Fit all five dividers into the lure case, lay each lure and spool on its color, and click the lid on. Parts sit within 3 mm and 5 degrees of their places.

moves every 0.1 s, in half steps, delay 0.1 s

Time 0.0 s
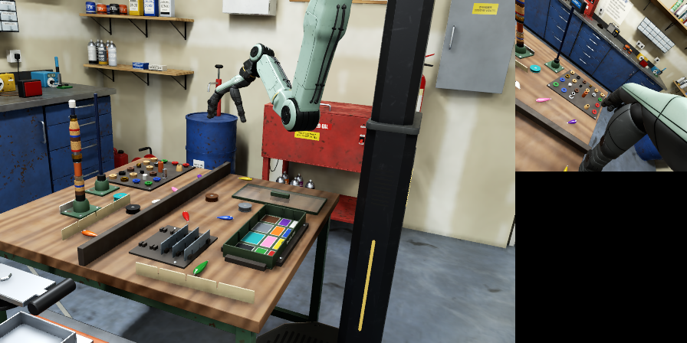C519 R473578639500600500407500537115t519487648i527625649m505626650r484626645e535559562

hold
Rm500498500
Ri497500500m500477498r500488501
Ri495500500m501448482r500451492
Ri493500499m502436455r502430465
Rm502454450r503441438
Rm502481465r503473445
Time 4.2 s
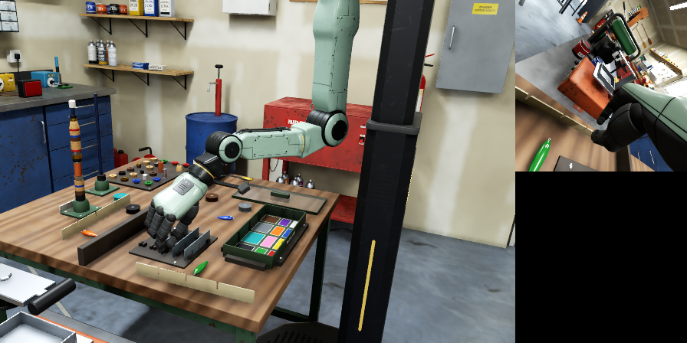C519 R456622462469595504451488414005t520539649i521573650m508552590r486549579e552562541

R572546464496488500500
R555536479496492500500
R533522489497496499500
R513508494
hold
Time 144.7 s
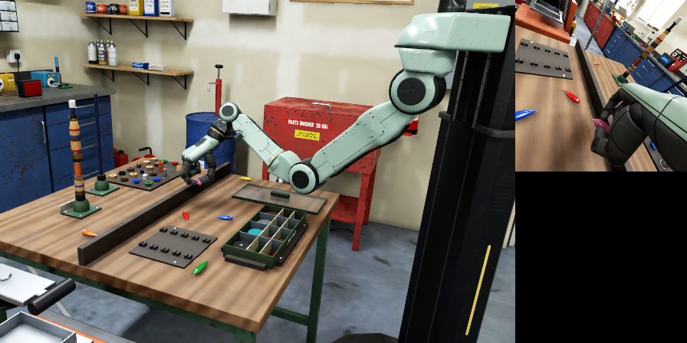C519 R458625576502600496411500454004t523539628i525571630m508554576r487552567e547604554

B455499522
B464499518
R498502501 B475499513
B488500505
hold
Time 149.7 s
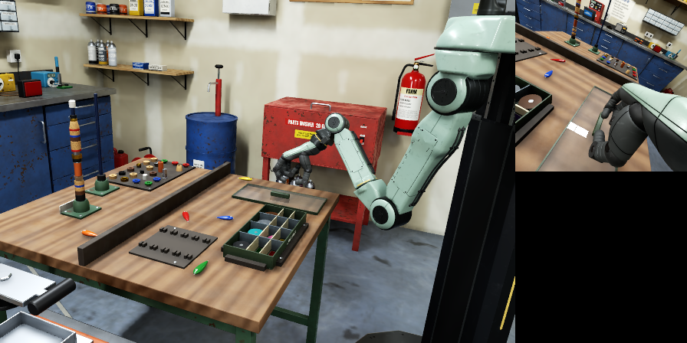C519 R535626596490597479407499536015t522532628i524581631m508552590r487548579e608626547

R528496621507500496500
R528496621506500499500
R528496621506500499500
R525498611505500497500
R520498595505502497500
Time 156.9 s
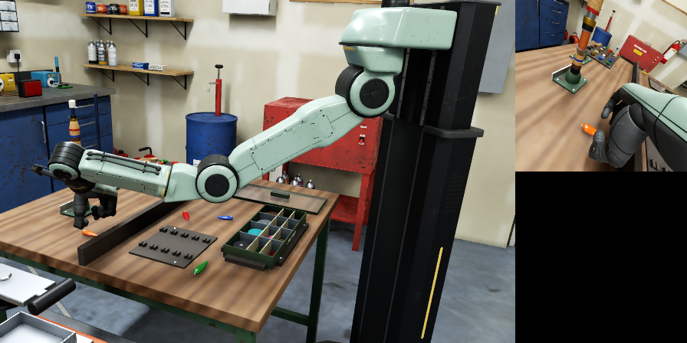C519 R391634509486599505531500595015t522532628i524581631m508552590r487548579e478584487

R481536504i500499500
R489536502t500502500
R497530499i500497499m500500499
R500518500i500498500m500501500
Ri500499500
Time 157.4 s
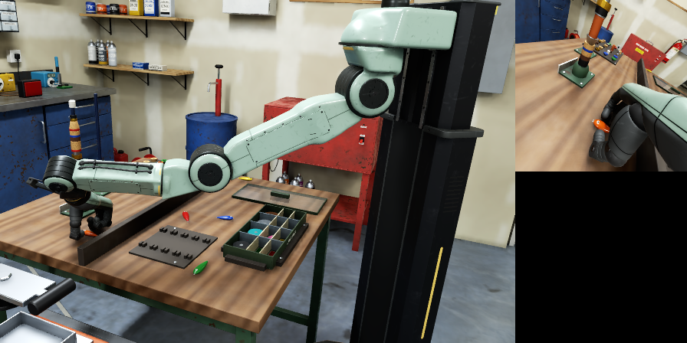C519 R388642510487599504531500595014t522533628i524579631m508552590r487548579e476580487

R500500500500502500500t500503499i500497499m500500499r500501499
Rt500501500i500498500m500499500r500500501
Rt500503500i501495500r500500501
Rt500503501m500500501
Rt500504500i501495500
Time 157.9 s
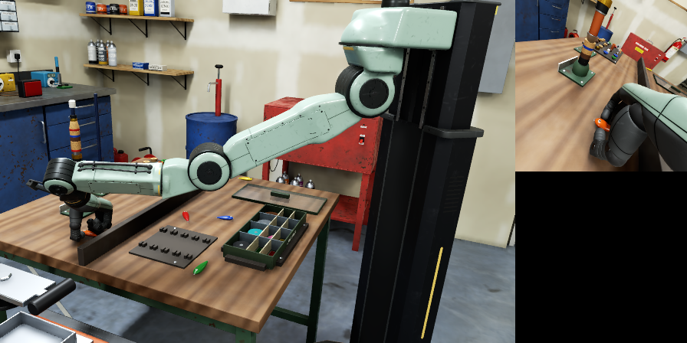C519 R388643510486599504532500595009t523536628i524576630m508552589r487548580e475579487

Ri500495500
Rt500498500i499500500
Rt500500499i500499499m500500499r500500499
Rt500504498i501497498m500500496r500500496
Rt500506497i501495497
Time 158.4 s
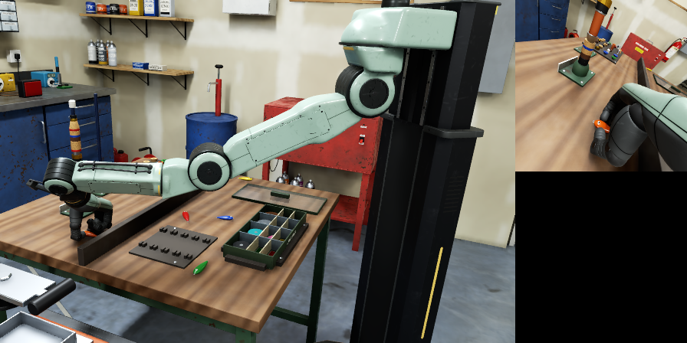C519 R388643510486599504532500595006t522537629i524572630m508552590r487548580e475579487

Rm500500496r500500496
Rt501506498i501494498m500500496r500500497
Rt501505499m500500496r500500497
Rm500500496r500500497
R500494500t501506498m500500496r500501497
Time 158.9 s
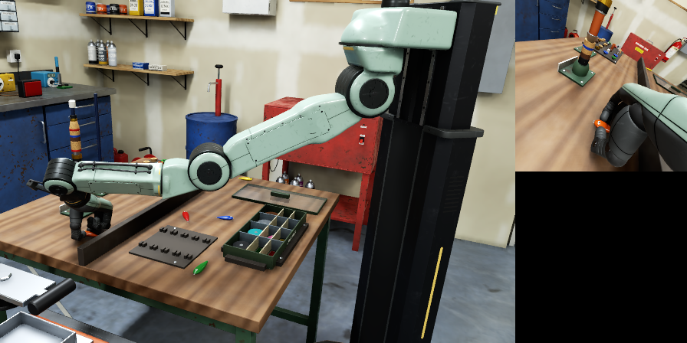C519 R388643510486599505532500595004t522539628i525570630m508552583r487548574e475579487

R502476496500498500500i501494498m500500496r500501497
R507462491500496500500
R515460482500490500500m500501497r500501497
R521464476501486502500
R525470476501484502500
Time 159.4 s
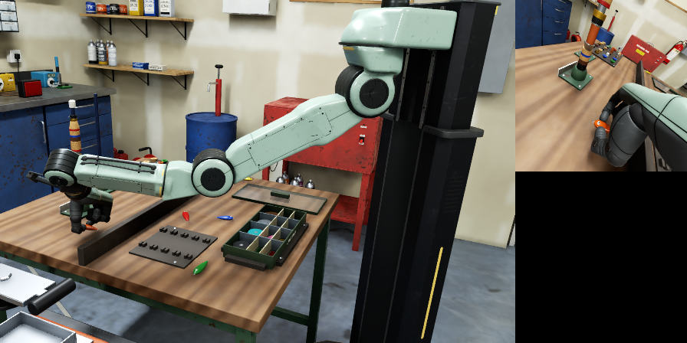C519 R390636508486599504528500596003t522539628i525570631m508553577r487550570e478584486

R527468475501484502500t501507498m500501499r500502499
R531462470499480503500
R535458465500476504500
R534468470502478503500
R525488476501484502500
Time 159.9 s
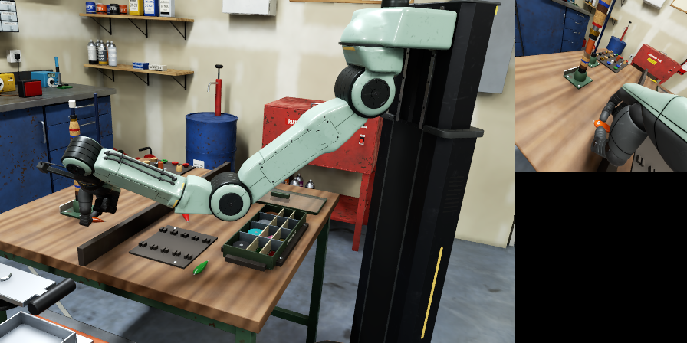C519 R397626500482598501510500600004t523539629i525570631m508554575r487552567e489598483

R512502486500492500500
R504504495500496500500
hold
hold
hold
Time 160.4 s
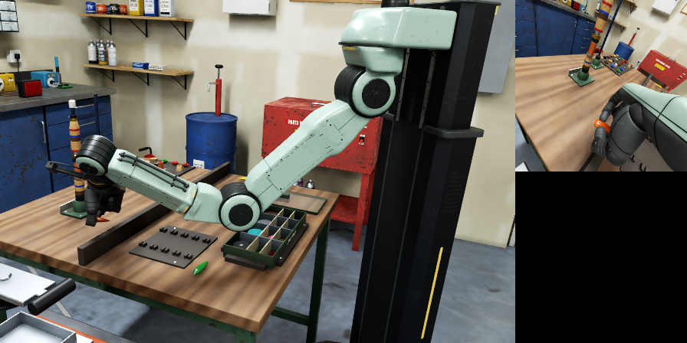C519 R401625496481598500501500600004t523539629i525570631m508554575r487552567e493602482

B496500502
B488500507
B478500513
R505496501 B469500518
B461499522
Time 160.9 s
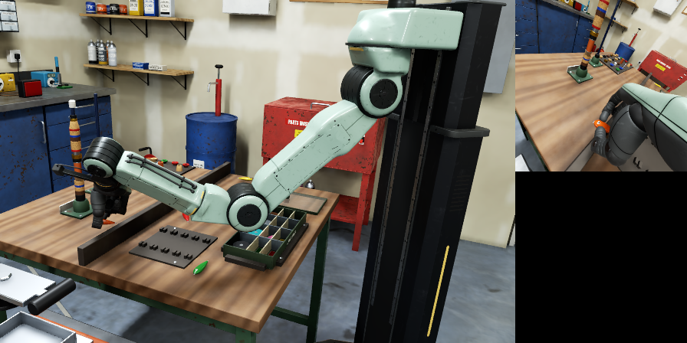C519 R407625494481598500499500600004t523539629i525570631m508554575r487552567e498602482

R502500499 B454499527
B449499529
B445498531
R502498499 B441498534
R502498499 B440498534
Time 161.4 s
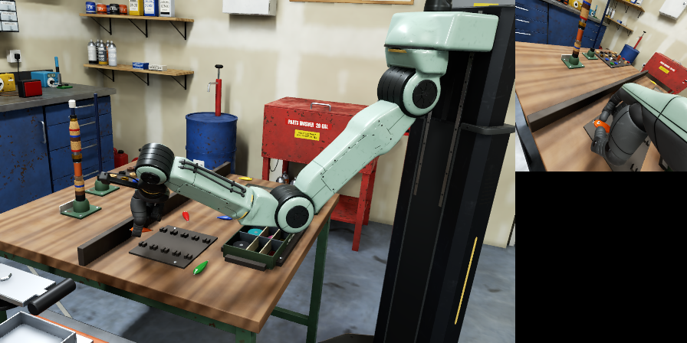C519 R435625485481598498488500599004t523539629i525570631m508554575r487552567e525602483

B440498533
B441498533
B444498531
B449498529
Rt501506498i501493496 B454499526
